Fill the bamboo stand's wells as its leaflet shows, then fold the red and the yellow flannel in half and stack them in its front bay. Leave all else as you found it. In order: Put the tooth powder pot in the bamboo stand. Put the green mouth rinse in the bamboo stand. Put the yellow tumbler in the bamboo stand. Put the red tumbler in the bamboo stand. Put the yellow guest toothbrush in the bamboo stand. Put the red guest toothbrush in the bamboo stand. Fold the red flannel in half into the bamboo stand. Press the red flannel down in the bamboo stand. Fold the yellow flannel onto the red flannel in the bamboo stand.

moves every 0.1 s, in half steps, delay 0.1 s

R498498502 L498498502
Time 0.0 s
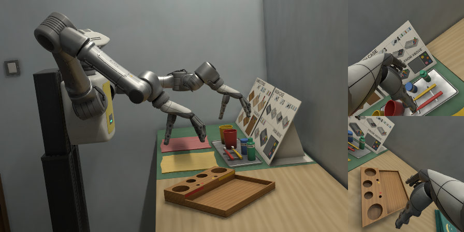C511 R500597634500600500600500502104t509490633i525612635m507613635r489613631e404497625 L558606751500600500400500498104t509510633i525388635m506387635r489387631e503573834

R498496502
R504492504500498498500
R513482511500496494500
R523472515501494488500e502506494
R533462520501490484500e502508492
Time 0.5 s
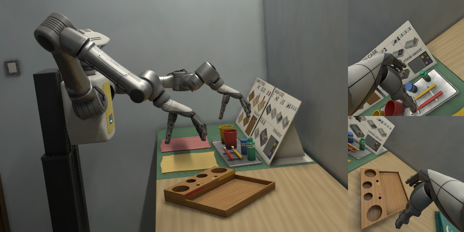C511 R502596635502600500600498504104t509490633i525612635m507613635r489613631e404497625 L558606751500600500400500498104t509510633i525388635m506387635r489387631e504573834

R541452522501488480500e501512488
R549442524501488476500e501514484
R553432525499486474500e501516482
R557422523497486470500e499520482
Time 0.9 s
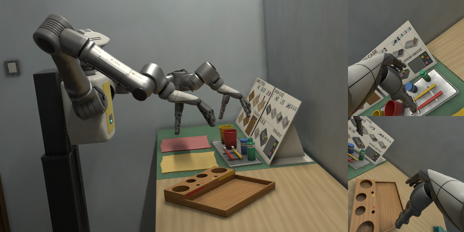C511 R510588639513599501599487510104t509490633i525612635m507613635r489613631e403499623 L558606751500600500400500498104t509510633i525388635m506387635r489387631e504573834

R557414519498488468500e499522480
R553410515496490468500
R550406508492492468500
R546404504492492468500
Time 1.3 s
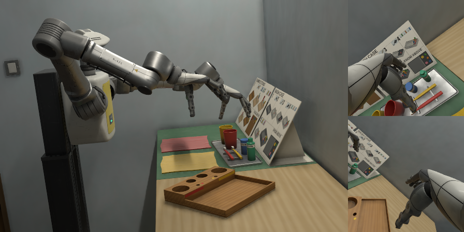C511 R524569643535594502592466521104t509490633i525612635m507613635r489613631e402502620 L558606751500600500400500498104t509510633i525388635m506387635r489387631e504572834

R540408502489494469500e499532472
R530416497489496475500e501534472
R520428495487496481500e503534472
R514438499485494485500e507534472
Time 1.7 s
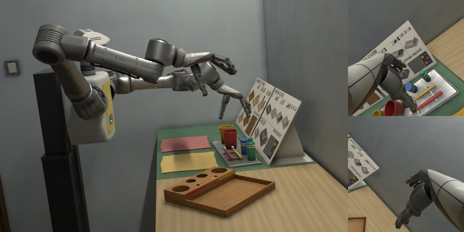C511 R534549642553585498582450528104t509490633i525612635m507613635r489613631e402507617 L558606751500600500400500498104t509510633i525388635m506387635r489387631e504573834

R508450500485494489500e511536473
R504466498484494495500e515538471
R504490490486496505500e526546465
R503520480487498519500e542556462
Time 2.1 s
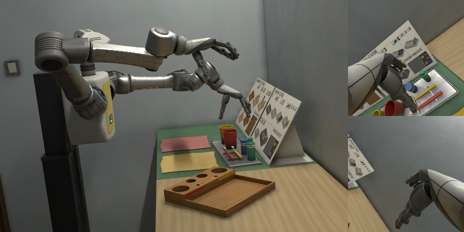C511 R537539641559580492577448537104t509490633i525612635m507613635r489613631e403512612 L558606751500600500400500498104t509510633i525388635m506387635r489387631e504573834

R497550478486496533500e552566459
R483570489488488543500e558570461
R468574504492478546500
R455570520494468546500
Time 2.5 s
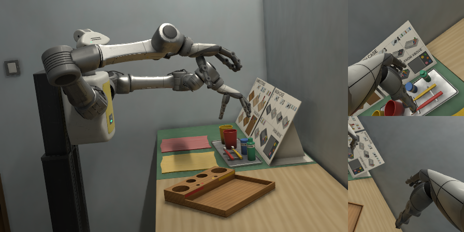C511 R536549637541590487584468545104t509490633i525612635m506613635r489613631e411524604 L559606751500600500400500498104t509510633i525388635m506387635r489387631e504573834

R448560531498460544500
R446546535500456538500e557566481
R446532535502454532500e551562484
R448524533505454526500e547556488
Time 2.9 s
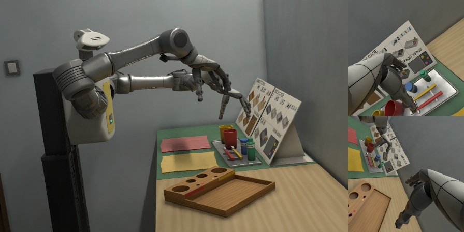C511 R526562643515599493573493568104t509490633i525612635m506613635r489613631e420535600 L558606751500600500400500498104t509510633i525388635m506387635r489387631e503573834

R453514528505460520500e540548492
R461508522505468514500e530542493
R471504515504476510500e526534495
R484502507502486506500e520518499
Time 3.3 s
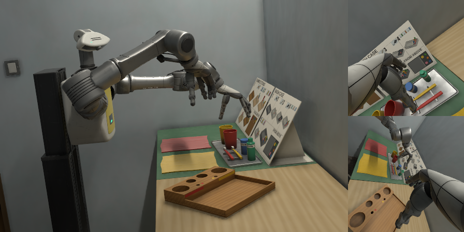C511 R516566649503600499550500586104t509490633i525612635m506613635r489613631e427543599 L558606751500600500400500498104t509510633i525388635m506387635r489387631e503573834

Re512514499
R496498502
hold
R496498502500500500500
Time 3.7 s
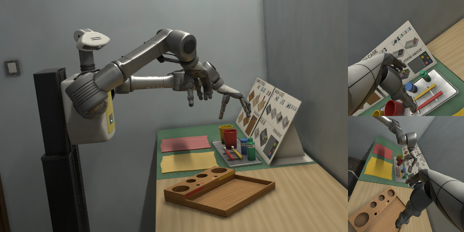C511 R514567650500600500545500589104t509490633i525612635m506613635r489613631e428544598 L558606751500600500400500498104t509510633i525388635m506387635r489387631e503572834

hold
Lr500501500
Lr499519501
Lr499551488
Li501500500r500567456
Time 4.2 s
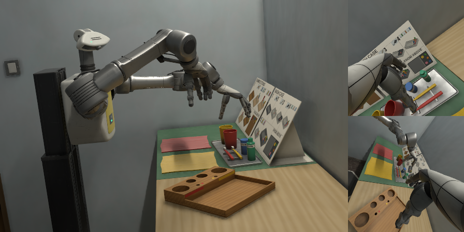C511 R514567650500600500545500589104t509490633i525612635m506613635r489613631e428544598 L558606751500600500400500498104t509510633i525388635m506387635r488391632e503572834

Lr501549446
Lr502520457
hold
Lr501501493
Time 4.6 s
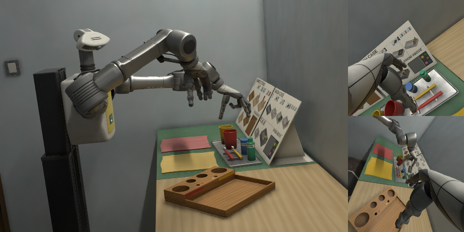C511 R514567650500600500545500589104t509490633i525612635m506613635r489613631e428544598 L558606751500600500400500498104t509510633i526388635m506387635r489458578e503572834

R498500500 L498500504t500497501i500502501m500501500r500499495
R501512484500494494500 L507512514500504500500t501493501i500505501m500505500
R504530462501488488500 L521528529500510500500t502490501i500509501m500508500
R507548442503484484500 L530550542500514500500t502489500i500509500m500510500
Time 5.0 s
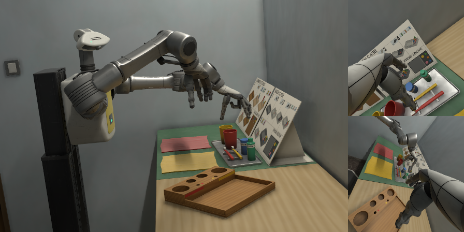C511 R515569648503600500542499591104t509490633i525612635m506613635r489613631e427544598 L560608753500600501400500500098t509505634i526393637m506390635r489457572e503573835

R512560428503480480500e470480503 L534566546498516498500t502491499m500511500
R512566418503478478500e480492501 L536576546498518498500t501491500m500511500
R512566416501476476500e494520494 L532576544498518500500t501495500i500502498m500511500
R512568416501476476500e507552486 L524564533498514500500t501494500i500506499m500505500
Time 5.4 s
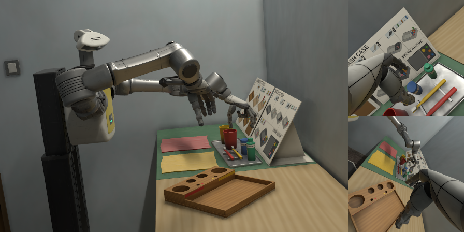C511 R518580634515599504530492595104t509490633i525612635m506613635r489613631e420539599 L566620760500600500401500510077t511494634i526400636m506402635r489457572e500580842

R510568416501476476500 L515548521500510498500i500509500m500505500
R510570416501476476500 L505528512500506498500t501496500i500505500m500503500
R512570418501476478500 Li500506500
R514566423501478478500 Lt500494500i500503500m500503500r500500499
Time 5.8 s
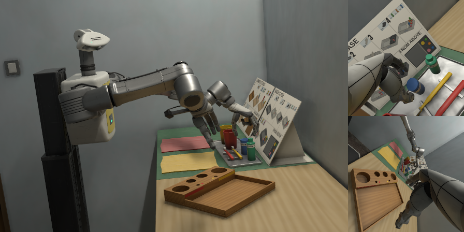C511 R522596614533594511508485599104t509490633i525612635m506613635r489613631e421552596 L571631765500600500402500519063t512488634i526408635m506410635r489457572e497585846

R514562427499478478500e540580502 Lt500499500i500501500m500501500r500499500
R511552440499482482500 Lt500498500i500502500m500502500
R508538456499486488500 Lt500502500i500501500m501500500
R505518478498492494500
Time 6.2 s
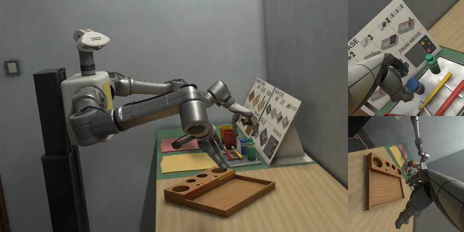C511 R525609599544588518491484598104t509490633i525612635m506613635r489613631e427569596 L571631765500600500402500519058t513486634i526411635m506412635r489456571e497586846

Lm500499500r500501500
hold
hold
hold
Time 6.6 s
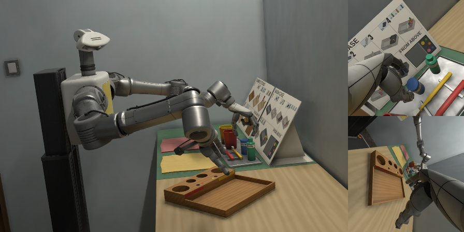C511 R526610597545587519489485598104t509490633i525612635m506613635r489613631e430573596 L570631765500600500402500519059t512487634i526412635m507411635r489457572e497586846

R498498502
hold
R496496504
hold
R496496504
hold
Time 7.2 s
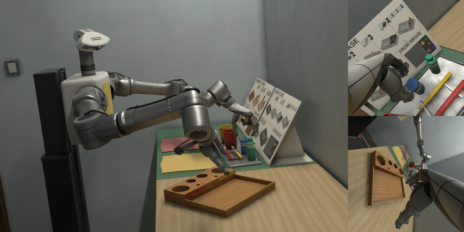C511 R526610597545587519489485598104t509490633i525612635m506613635r489613631e430572596 L570631765500600500402500519059t512487634i526412635m507411635r489457571e497586846

hold
L498510502t501497500i500503500m500503500
L496524500t501495500i500505500m500505500
L496534500i500505500m500505500
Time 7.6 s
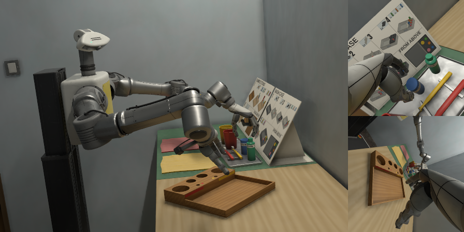C511 R526610598545587519489485598104t509490633i525612635m506613635r489613631e430572596 L571632765500600500402500519059t512487634i526412635m507412635r489457571e497586846

L498534502t501496500i500505500m500505500
L498526502t501496500m500504500
L498516502t500497500m500502500
Lt500501500i500501500m500501500
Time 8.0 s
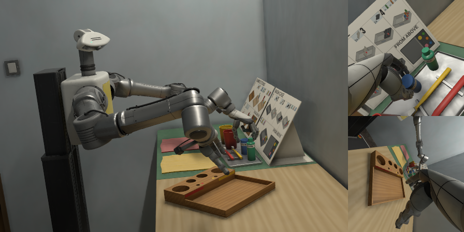C511 R526610598545587519489485598104t509490633i525612635m506613635r489613631e430572596 L570639765500600500402500519046t514480634i525419635m506419635r489457571e496590846

L498500502t500501500
Lt500495499i500503499m500503499r500500499
Lt500499500i500501500m501500500r500499500
Lt500498500i500501500m500501500
Lt500494500i500503500m500503500r500500498
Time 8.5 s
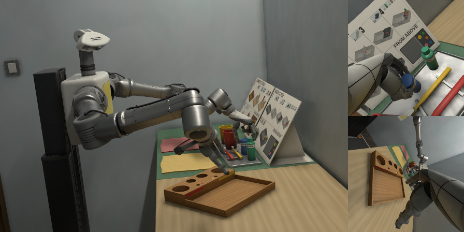C511 R526610598545587519489485598104t509490633i525612635m506613635r489613631e430572596 L570640765500600500402500519041t514478633i525421635m507421635r489457571e496591846

Lt501488498i499506499m500506498r500500497
Lt500500501i500501500m500501500r500501500
Lt500501500r500500502
Lt500495499i500503500m500502500r500500501
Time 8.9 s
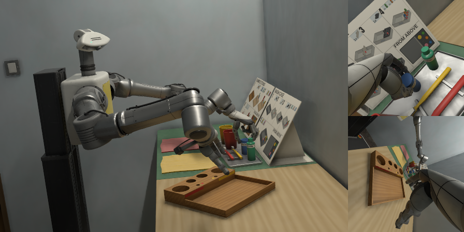C511 R526610598545587519489485598104t509490633i525612635m506613635r489613631e430572596 L570640765500600500402500519037t514475634i525422635m507423635r489456569e496591846

Lt501488498i500506499m500505499r500500497
Lt501486497i499507499m500507498
L498494502t501487498r500500497
L498478502t501487497i499508498m500507498r500500497e506482498
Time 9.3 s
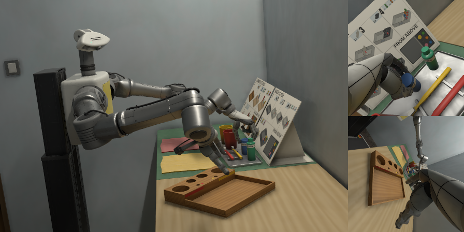C511 R526610598545587519489485598104t509490633i525612635m506613635r489613631e430572596 L570640765500600500402500519036t514475634i526422635m507423635r489457568e496591846

L496458498500502500500t501487497r500500497
L487446483500512500500t501487497r500500497
L474444463500522500500t501487497i499507499r500499497
L461450438500530500500t501486497r500499497
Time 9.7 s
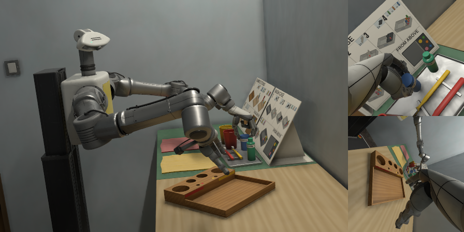C511 R526610598545587519489485598104t509490633i525612635m506613635r489613631e430572596 L569633764500600500402500522035t514475634i526423635m507424635r489457565e497586846

L450464421500534500500t501486497
L444474413500534500500t501487498r500499498
L444480413498534500500t501487497e518486459
L444484411498534500500t501487497r500499499
